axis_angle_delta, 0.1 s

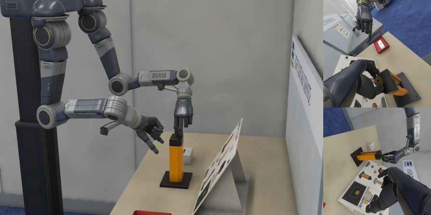R 450 -191 262, 64 0 -77, 0 100 0, 60, tips 15 -4 125, 15 98 125, 6 43 74, -10 41 66, -22 39 60. L 486 69 225, 0 1 -100, -6 100 0, 22, tips 15 -28 124, 24 -64 125, 6 -64 125, -10 -43 56, -22 -42 51. Base. Camera 773 -1722 871, -19 94 -29, 98 19 -1

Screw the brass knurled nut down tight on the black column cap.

right position: 0.0 0.0 0.0; thumb: 0.0 0.0 0.0; index: 0.0 0.0 0.0; middle: 0.0 0.0 0.0; ring: 0.0 0.0 0.0; little: 0.0 0.0 -0.1
left position: -0.1 0.1 -0.3; rotation: 0.00 0.01 -1.00 25.3; gripper: 0.6; thumb: 0.1 -1.7 -0.5; index: -0.2 1.1 -0.4; middle: 0.0 0.7 -0.2; ring: 0.0 0.1 0.0; little: 0.1 0.1 0.0
base: 0.0 0.0 0.0
